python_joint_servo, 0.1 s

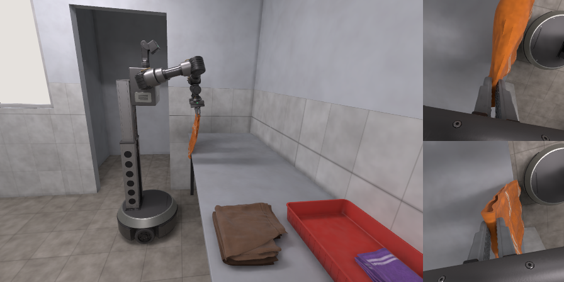R joints 109 14 -113 118 -67 2 102, 464 -107 331, 12 -1 -99, -99 0 -12, 12. L joints 109 11 -113 116 -67 2 103, 464 90 332, 12 1 -99, -99 0 -12, 7. Torso joints 910. Base. Camera 310 -1749 638, 16 94 -30, 99 -15 4
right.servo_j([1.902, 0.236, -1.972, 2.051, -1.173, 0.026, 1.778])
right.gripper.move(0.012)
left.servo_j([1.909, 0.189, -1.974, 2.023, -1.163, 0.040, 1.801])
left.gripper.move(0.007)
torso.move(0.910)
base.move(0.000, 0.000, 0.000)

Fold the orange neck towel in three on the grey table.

right.servo_j([1.876, 0.237, -1.987, 1.955, -1.163, 0.039, 1.687])
right.gripper.move(0.007)
left.servo_j([1.883, 0.194, -1.991, 1.934, -1.150, 0.045, 1.713])
left.gripper.move(0.005)
